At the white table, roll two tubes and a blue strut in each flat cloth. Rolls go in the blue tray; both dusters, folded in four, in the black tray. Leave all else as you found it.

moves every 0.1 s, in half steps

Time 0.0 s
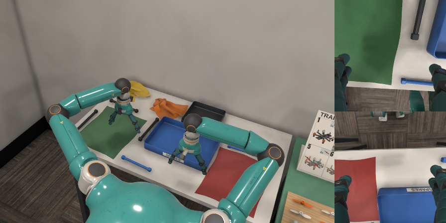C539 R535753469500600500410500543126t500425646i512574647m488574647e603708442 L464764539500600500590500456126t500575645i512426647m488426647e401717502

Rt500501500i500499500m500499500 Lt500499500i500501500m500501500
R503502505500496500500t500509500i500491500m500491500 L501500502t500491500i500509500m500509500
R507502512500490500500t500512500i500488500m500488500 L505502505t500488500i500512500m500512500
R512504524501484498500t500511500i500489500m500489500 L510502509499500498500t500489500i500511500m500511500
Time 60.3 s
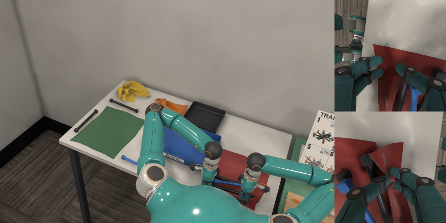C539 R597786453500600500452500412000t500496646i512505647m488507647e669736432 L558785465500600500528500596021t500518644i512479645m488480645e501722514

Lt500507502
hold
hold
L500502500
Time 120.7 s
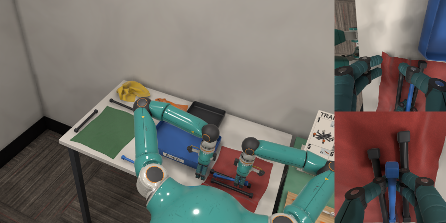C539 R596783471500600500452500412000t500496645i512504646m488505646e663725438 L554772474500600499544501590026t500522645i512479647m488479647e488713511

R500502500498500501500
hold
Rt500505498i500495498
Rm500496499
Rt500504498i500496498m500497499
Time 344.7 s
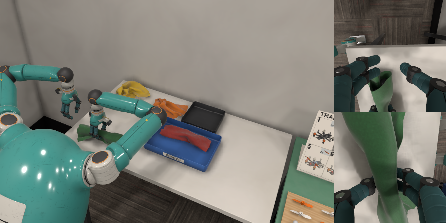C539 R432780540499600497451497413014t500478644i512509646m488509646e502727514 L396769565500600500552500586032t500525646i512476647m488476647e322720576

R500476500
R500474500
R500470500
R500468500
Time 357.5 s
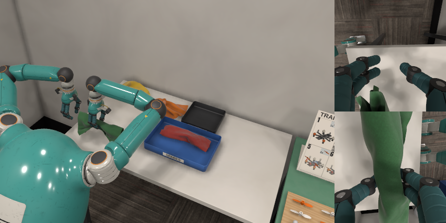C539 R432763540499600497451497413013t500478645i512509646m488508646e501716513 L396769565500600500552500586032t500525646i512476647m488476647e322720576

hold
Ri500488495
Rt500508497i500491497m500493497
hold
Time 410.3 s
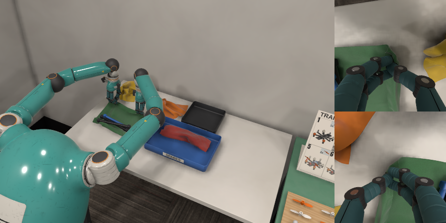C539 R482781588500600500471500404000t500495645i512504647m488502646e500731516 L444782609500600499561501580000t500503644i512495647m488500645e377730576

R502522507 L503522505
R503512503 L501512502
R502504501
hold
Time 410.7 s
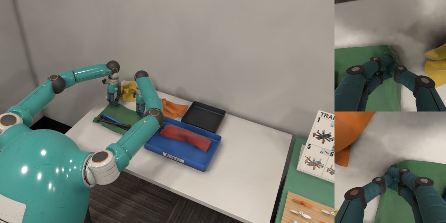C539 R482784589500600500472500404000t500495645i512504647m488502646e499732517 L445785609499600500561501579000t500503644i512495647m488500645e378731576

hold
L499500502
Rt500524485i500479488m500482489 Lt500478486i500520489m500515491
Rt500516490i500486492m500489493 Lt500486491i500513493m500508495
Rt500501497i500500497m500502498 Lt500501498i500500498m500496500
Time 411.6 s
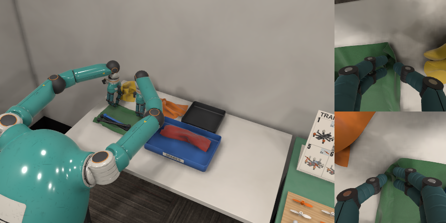C539 R482784589500600500472500404009t500486645i512513646m488512646e499732517 L445785610500600500561500579009t500514645i512487646m488488647e378731576

R500500500500498500500m500501500 Lt500501500i500499500m500499500
Rt500497500i500503500m500503500 Lt500502500i500497500m500498500
R502500501i500502500 L499500502
R504500501t500495500i500505500m500505500 L497500503t500504500i500495500m500495500
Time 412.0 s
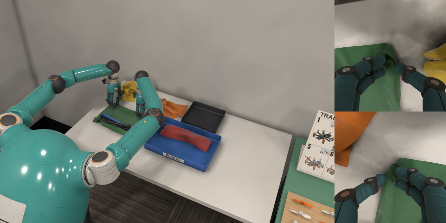C539 R483784589500600500472500404016t500483645i512516647m488516646e499732517 L444785610500600500562500579016t500517646i512484647m488484647e378731576

R504498501t500496500i500504500m500504500 L497500503t500504500i500496500m500495500
R504496499t500496500i500505500m500504500 L497498503t500504500i500496500
R504494499t500495500i500505500m500505500 L497494503t500505500i500495500m500495500
R505488497i500504500 L495488503t500504500
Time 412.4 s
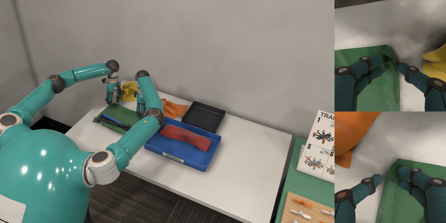C539 R484783589500600500472500404025t500478646i512521647m488520646e499732517 L444785611500600500562501579025t500522646i512480647m488480647e378731576

R503480497m500503500 L496480501i500497500
R502474494e502480499 L495474496
R497470489 L493470490
R496472486 L491470487
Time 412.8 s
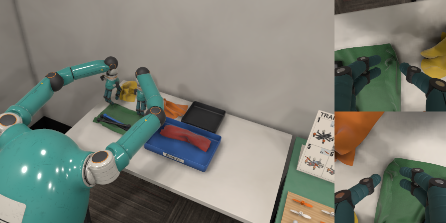C539 R484777587500600500472500404031t500476646i512523647m488523647e500728515 L442779609500600500562500579030t500524646i512477647m488477647e376728576

R496484491 L496482493
hold
L501502498
hold
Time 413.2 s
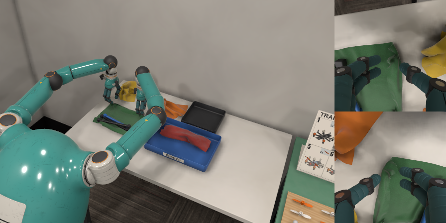C539 R483776587500600500472500404031t500476646i512523647m488523647e501728515 L442777609500600500562500579030t500524646i512477647m488477647e375727577

hold
R493494488500504500500 L493494490500496500500
R488488476500508500500 L483488479500494500500
R487486465500510500500 L477484471500494500500
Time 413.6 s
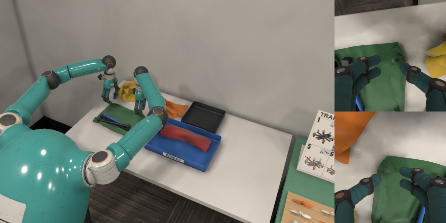C539 R482774583500600500469500405031t500476646i512523647m488523647e503727513 L440776606500600500560500580030t500524646i512477647m488477647e372726578

R484486460500510500500 L474484468500492500500
R482486453498510499500 L471484463500492500500
R481486451498512501500 L470486458500492500500e454488508
R479492448499512502500 L467490455498492499500e452488507
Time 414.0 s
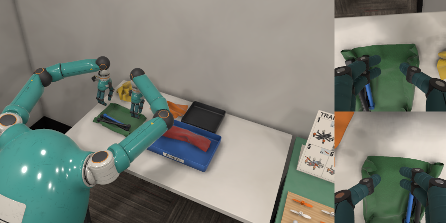C539 R478771574500600500462500407031t500476646i512523647m488523647e509726508 L434773598500600501555500583030t500524646i512477647m488477647e362724580

R478496446500510500500e527490470 L465496455498492499500
R477498442500510500500 L464500452500494500500
R477496442500508500500 L464498450500496500500
R480504440498508501500 L464504450498496501500
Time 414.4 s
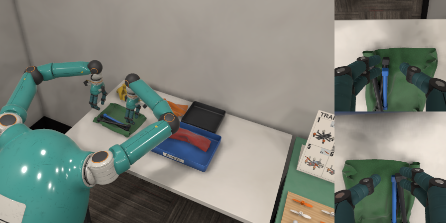C539 R473771560500600500455501411031t500476646i512523647m488523647e515725501 L425772587500600500551499586030t500524646i512477647m488477647e352723581

R480500445498508501500 L465502455498496501500
R480502445498508501500 L465504455500496500500
R482504445500508500500 L465504455500496500500
R483504449500506500500 L470506460
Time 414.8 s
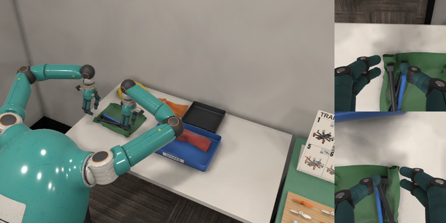C539 R469772550500600500450500413031t500476646i512523647m488523647e519725496 L419773578500600501549499587030t500524646i512477647m488477647e344723581

R485504456500506500500e514494481 L473508463498498501500
R488506463e509492484 L476508468498496501500
R488506468498504501500 L478506475
R493502479 L488504484
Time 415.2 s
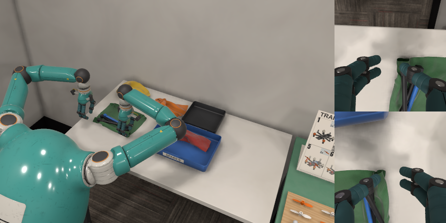C539 R466773541500600500447500415031t500476646i512523647m488523647e521724492 L413774571500600500547500588030t500524646i512477647m488477647e339723580

L497502495500500500500
hold
hold
L513500499500498500500t500497500i500503500m500503500
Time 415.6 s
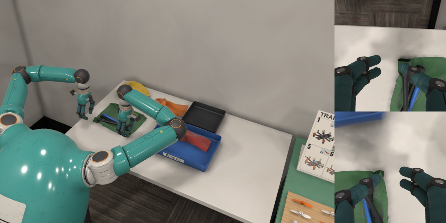C539 R466773541500600499447499415031t500476646i512523647m488523647e521724492 L413774571500600500547500588030t500524646i512477647m488477647e339723580

L528500498500496500500t500495499i500503499m500504499
L540502499500494500500t500497500i500503500m500503500
L546502499500492500500t500495499i500504499m500504499
L551500498500490500500t500501500i500501500m500500501
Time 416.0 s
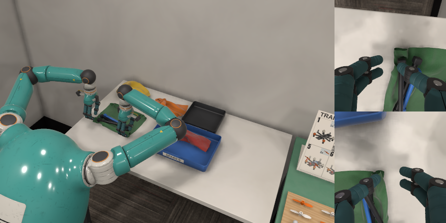C539 R466773541500600499447499415031t500476646i512523647m488523647e521724492 L422775570500600500542500591021t500519645i512481646m488481646e346723581

L553500496500490500500t500501500m500499500
L551502498500492500500m500499500
L548502499500492500500
L542500499500494500500
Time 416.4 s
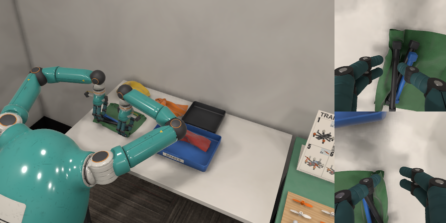C539 R466773541500600499447499415031t500476646i512523647m488523647e521724492 L433775570499600499536501593023t500521645i512481646m488480647e358724580

L534500497501494498500
L519500499
hold
L500500500
hold
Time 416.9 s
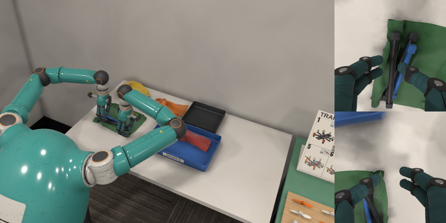C539 R466773541500600499447499415031t500476646i512523647m488523647e521724492 L436775569500600500534500594023t500521645i512481646m488480646e362724580

R500502500t500503500i500497500m500497500
R501504504502498499500t500504499i500496499m500497499 L499502496502504501500t500497499i500502499m500503499
R501504511t500502500i500498500m500498500 L498502491504506499500t500498500i500501500m500502500
R500506515502498499500t500505499i500496499m500497499 L498504487504508499500t500496499i500503499m500503499
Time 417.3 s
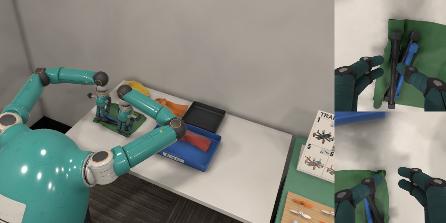C539 R466773542501600501448501415025t500478645i512520646m488521646e521724492 L436775568501600502537498593020t500519645i512482646m488482646e362724580

R499508516502496499500t500499500i500501500m500501500 L498506485505508497500t500492498i500506499m500506499
R499510516505494497500t500499500i500501500m500500501 L499508483505510497500t500499500i500500501m500501500
R499510516505494497500 L498508485507512498500t500503501m500498501
R498514516504496499500 L499512487507512498500
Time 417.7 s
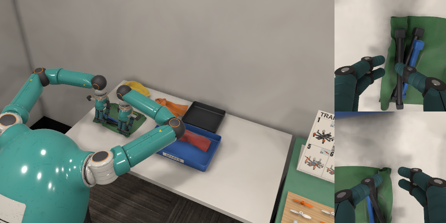C539 R466775545502600503451504413025t500478645i512521646m488521647e520725494 L435777565502600505543494590015t500516644i512483646m488484646e361724580

R498516516504496499500 L499514487507510498500
R500518515502496499500 L501516490504510499500
R500518515501496498500 L500518492502508499500
R499518510500496500500 L500522494502506499500
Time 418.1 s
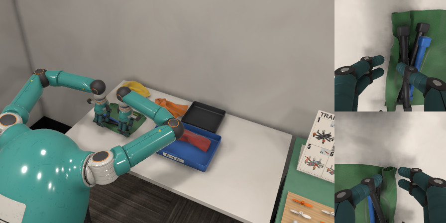C539 R466779549503600505454505412025t500478645i512521646m488521647e519728496 L436781563504599509550490586020t500519645i512482647m488482647e361725580

R498518506500496500500 L501522496502504501500
R499518502 L501520498
R500518500 L500516500500502500500
R500516500 L500514500
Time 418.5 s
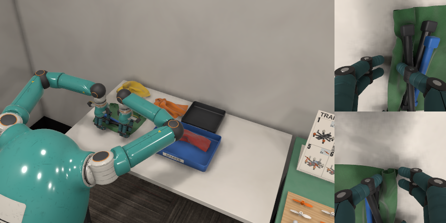C539 R466783549503600505455505411025t500478645i512521646m488521647e519730496 L436785563504599509552490585020t500519645i512482647m488482647e362728580

R500512500 L500512500
R500508500
hold
hold
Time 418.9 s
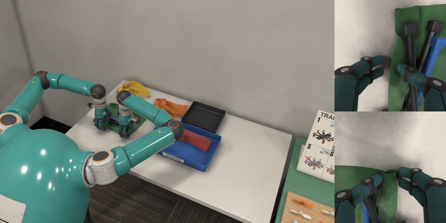C539 R466785549503600505455506411025t500478645i512521646m488521647e519731496 L436786563504599509552490585020t500519645i512482647m488482647e361729580

hold
hold
hold
hold
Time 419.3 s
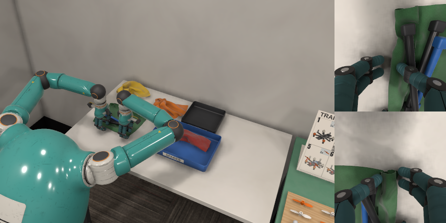C539 R466785549503600505455506411025t500478645i512521646m488521647e519731496 L436786563504599509552490585020t500519645i512482647m488482647e361729580

hold
hold
hold
hold
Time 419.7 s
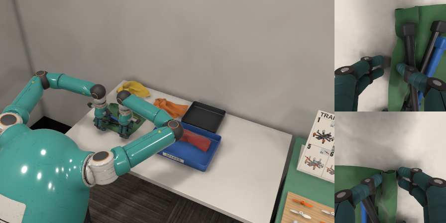C539 R466784549503600505455506411025t500478645i512521646m488521647e519731496 L436786563504599509552490585020t500519645i512482647m488482647e361728580

hold
hold
hold
hold
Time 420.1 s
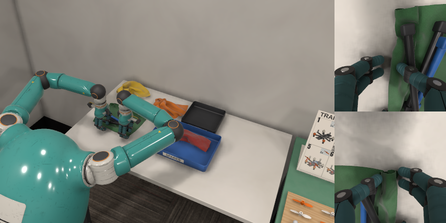C539 R466784549503600505455506411025t500478645i512521646m488521647e519731496 L436786563504599509552490585020t500519645i512482647m488482647e361728580

hold
hold
hold
hold
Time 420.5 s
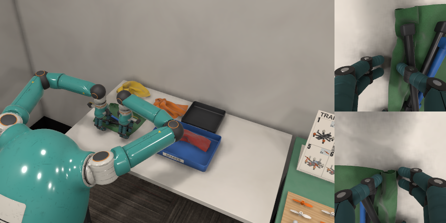C539 R466784549503600505455506411025t500478645i512521646m488521647e519731496 L436786563504599509552490585020t500519645i512482647m488482647e361728580

hold
hold
hold
hold
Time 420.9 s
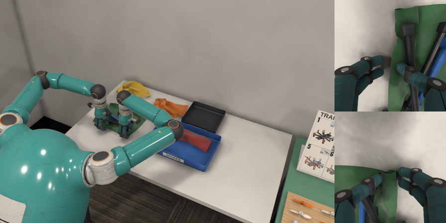C539 R466784549503600505455506411025t500478645i512521646m488521647e519731496 L436786563504599509552490585020t500519645i512482647m488482647e361728580

hold
hold
hold
hold
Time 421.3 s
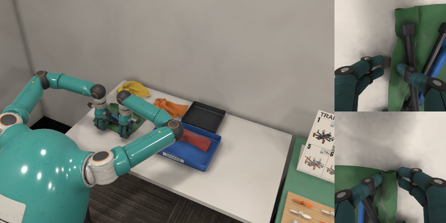C539 R466784549503600505455506411025t500478645i512521646m488521647e519731496 L436786563504599509552490585020t500519645i512482647m488482647e361728580

hold
hold
hold
hold
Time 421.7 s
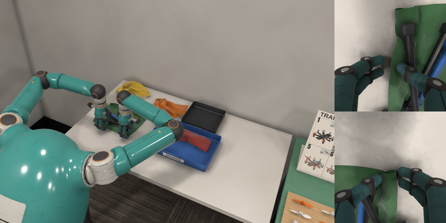C539 R466784549503600505455506411025t500478645i512521646m488521647e519731496 L436786563504599509552490585020t500519645i512482647m488482647e361729580

hold
hold
hold
hold
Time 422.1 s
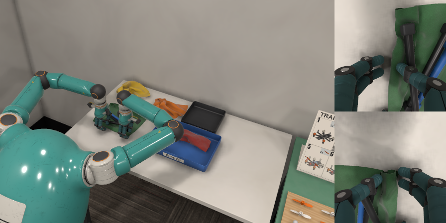C539 R466784549503600505455506411025t500478645i512521646m488521647e519731496 L436786563504599509552490585020t500519645i512482647m488482647e361729580

hold
hold
hold
hold
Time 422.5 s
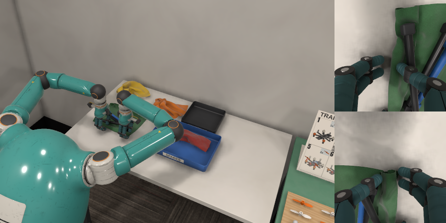C539 R466784549503600505455506411025t500478645i512521646m488521647e519731496 L436786563504599509552490585020t500519645i512482647m488482647e361728580

hold
hold
hold
hold
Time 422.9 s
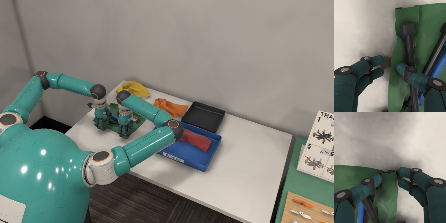C539 R466784549503600505455506411025t500478645i512521646m488521647e519731496 L436786563504599509552490585020t500519645i512482647m488482647e361728580

hold
Rt500504500i500496500m500494499 L501500502t500496500i500505500m500505500
L503500505
R501500502t500504500i500496500m500494499 L503500505t500496500i500505500m500505500
Rt500504500i500496500m500495500 L503500505t500496500i500505500m500505500
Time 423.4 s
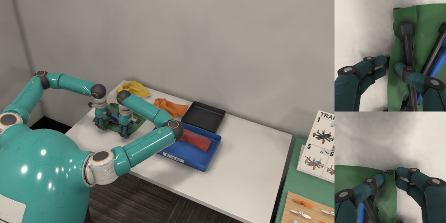C539 R466784550503600505455506411018t500482645i512517646m488516646e519731496 L436786563504599509552490585012t500515645i512486647m488486647e362729580

Rt500504500i500496500m500496500 L503500505t500496500i500505500m500505500
Rt500504500i500496500m500496500 L505500505t500496501i500506500m500505500
R501500502t500504500i500496500m500495500 L505500505t500496501i500506500m500505500
Rt500504500i500496500 L503498505t500496500i500506500m500505500
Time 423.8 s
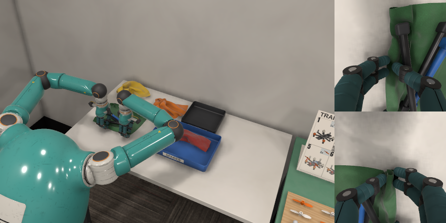C539 R466784550503600505455506411008t500486645i512513646m488511646e519731497 L437786565504599509552490585002t500511646i512492647m488492647e362729580

Rt500504500i500496500m500496500 Lt500494500i500506500m500505500
Rt500504500i500495500m500495500 Lt500494500i500506500m500506500
Rt500504500i500495500m500495500 Lt500495500m500506500
Rt500504500i500495500m500495500 Lt500498499i500503499m500502499
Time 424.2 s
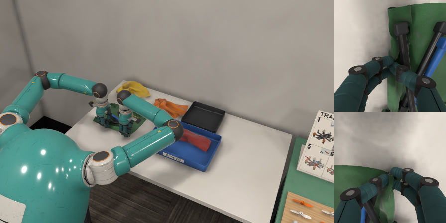C539 R466784550503600505455506411000t500491645i512508647m488506647e519731497 L437786565504599509552490585000t500506647i512498648m488496648e362729580

Rt500504500i500495500m500495500 Lt500487494i500510495m500510495
Rt500505500i500495500m500495500 Lt500478488i500517491m500517491
Ri500494500 Lt500473483i500522487m500521488
Rt500506497i500495498m500493497
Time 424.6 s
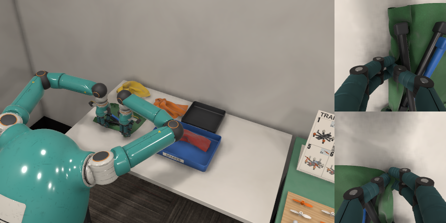C539 R466784550503600505455506411000t500492647i512505648m488505649e519731497 L437786565504599510552490585000t500501644i512500646m488500646e362729580

Rt500517491i500486493m500484492
Rt500526484i500479488m500477487 Lt500478485
Rt500529483i500478488m500476487 Li500519489
Rt500528483
Rm500476487
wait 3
R500496500 L500496500
R498490499 L500490500
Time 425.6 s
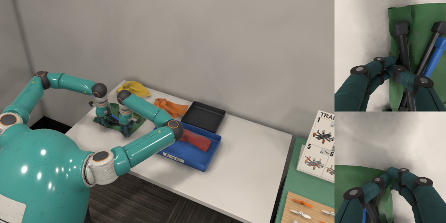C539 R466784550503600505455506411000t500493646i512503647m488504648e519731497 L437786565504599509552490585000t500501644i512501646m488501646e362728580

R498484499 L500486500
R498484499 L499484498
R500484500 L499484498
R499482498 L499484498
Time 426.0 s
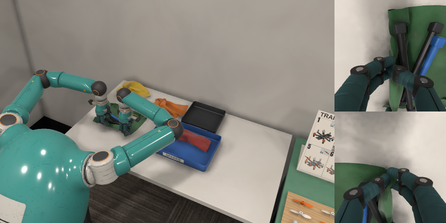C539 R466781550503600505455505411000t500493646i512503647m488504648e519729497 L437783565505599510552489585000t500501644i512501646m488501645e362727580

R499484498 L498486499
R498488499499500502500 L498488499
hold
R500498500
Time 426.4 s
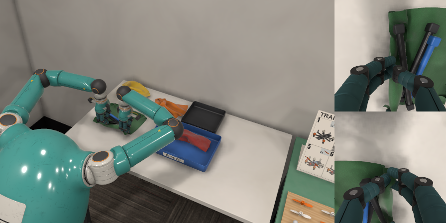C539 R465778550502600505455505411000t500493646i512503647m488504648e519728497 L436780564504599510552490585000t500501644i512501646m488501645e362726580

hold
Lt500505501i500495500m500495501
hold
Li500496500m500496501
Lt500489495i500508496m500508496
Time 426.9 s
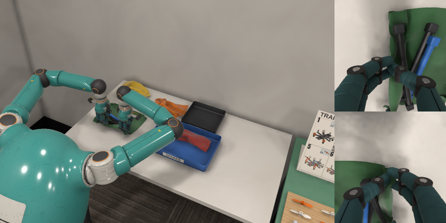C539 R465778550502600505455505411000t500493646i512503647m488504648e519728497 L436780564504599510552490585000t500504644i512497646m488498646e362726580

Lt500487493i500510495m500510495
Lt500495497i500504498m500504498
Lt500502501i500499501m500499501
Lt500503501i500498501m500498501
Li500499500
Lt500502500i500499500m500498500
Lt500501500
Lm500499500
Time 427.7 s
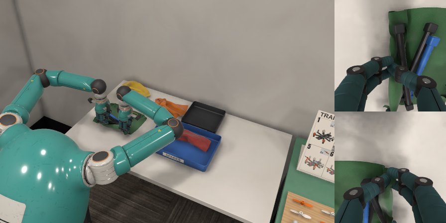C539 R465778550502600505455505411000t500493646i512503647m488504648e519728497 L436780564504599510552490585000t500504644i512497646m488497646e362726580

L500498500498498499500t500501500i500499500m500499500
L501498504496496501500t500507501i500494501m500493501
L500498508495492503500t500515501i500486501m500486501
L499500510493490502500t500518501i500483501m500482501
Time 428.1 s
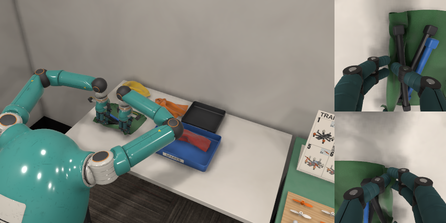C539 R465778550502600505455505411000t500493646i512503647m488504648e519728497 L436780565503600507548493587006t500513645i512489647m488489646e362726580

L501500513491490502500t500513501m500487501
L500500515491488504500t500506500m500493500
L500500515491488504500m500498500
L501502517489488501500
